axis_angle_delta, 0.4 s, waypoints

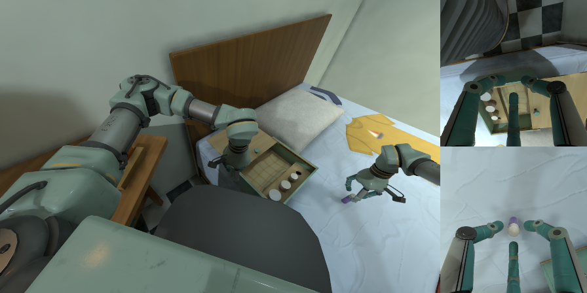R 494 -484 582, -14 -8 -99, 1 100 -8, 42, tips 0 -29 146, 25 14 147, -25 14 146. L 387 42 719, 0 0 -100, 27 96 0, 30, tips 0 23 147, 20 -12 147, -20 -11 147. Base. Camera 100 19 1208, 62 17 -77, 26 -96 0

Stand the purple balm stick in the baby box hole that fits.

right position: 0.1 0.1 -1.6; rotation: -0.02 -0.91 -0.41 0.1; thumb: 0.0 0.1 0.0; index: 0.0 0.0 0.0; middle: 0.0 0.0 0.0
left position: 0.0 0.0 0.0; gripper: 3.1; thumb: 0.0 0.0 0.0; index: 0.0 0.0 0.0; middle: 0.0 0.0 0.0
base: 0.0 0.0 0.0
